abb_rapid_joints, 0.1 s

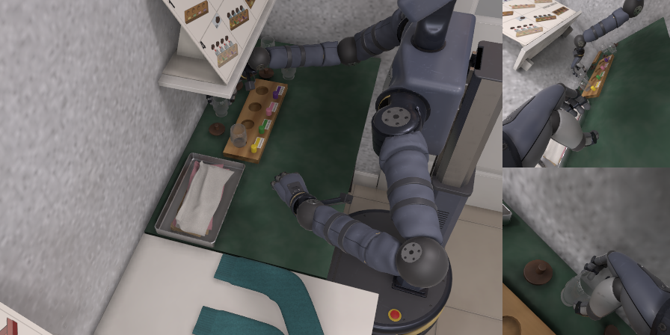R joints 37 17 -40 80 20 -56 21, 665 -95 61, 17 5 -98, 94 28 18, 45, tips 15 15 124, 24 75 125, 6 76 125, -10 41 58, -21 40 53. L joints 80 111 -117 138 129 -19 -75, 299 269 157, 21 -27 -94, -57 74 -35, 40, tips 15 -19 124, 21 -74 125, 4 -74 126, -13 -75 122, -28 -77 110. Torso joints 758. Base. Camera 67 1087 1372, 24 -57 -79, -94 -33 -5
T_ROB_R: MoveAbsJ [37.3,17.3,-39.6,80.1,20.0,-55.6,20.7], vmax, fine, tool0;
T_ROB_R: g_MoveTo 45.2;
T_ROB_R: Set_thumb [14.8,15.1,124.4];
T_ROB_R: Set_index [23.8,75.1,125.3];
T_ROB_R: Set_middle [6.1,75.5,125.2];
T_ROB_R: Set_ring [-9.8,41.2,57.9];
T_ROB_R: Set_little [-21.2,39.7,52.8];
T_ROB_L: MoveAbsJ [80.1,111.2,-116.5,137.9,128.5,-19.2,-74.5], vmax, fine, tool0;
T_ROB_L: g_MoveTo 40.1;
T_ROB_L: Set_thumb [14.7,-19.2,124.4];
T_ROB_L: Set_index [21.0,-74.3,125.1];
T_ROB_L: Set_middle [3.6,-74.4,125.5];
T_ROB_L: Set_ring [-12.6,-75.1,121.7];
T_ROB_L: Set_little [-27.5,-76.7,109.5];
Set_torso [757.9];
Set_base [0.0,0.0,0.0];

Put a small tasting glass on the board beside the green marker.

T_ROB_R: MoveAbsJ [37.5,17.3,-39.5,80.6,20.1,-56.2,20.8], vmax, fine, tool0;
T_ROB_R: g_MoveTo 30.2;
T_ROB_R: Set_thumb [15.7,29.9,122.4];
T_ROB_R: Set_index [22.8,67.6,124.2];
T_ROB_R: Set_middle [6.1,68.6,123.3];
T_ROB_R: Set_ring [-9.8,42.2,55.9];
T_ROB_R: Set_little [-21.2,40.7,51.8];
T_ROB_L: g_MoveTo 40.0;
T_ROB_L: Set_thumb [14.8,-19.8,124.4];
T_ROB_L: Set_middle [3.6,-74.5,125.5];
T_ROB_L: Set_little [-27.4,-76.4,109.5];
